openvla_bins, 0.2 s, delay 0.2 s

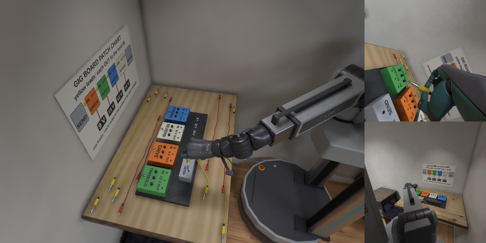R 20 142 842, -38 30 88, -93 -14 -35, 0, tips 18 36 104, 20 59 104, 7 32 69, -8 28 64, -17 31 57. Base. Camera 902, -1 -69 -72

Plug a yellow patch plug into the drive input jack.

123 123 139 147 128 127 1 128 128 128 128 128 128 128 128 128 128 128 128 128 128 128 128 128 128
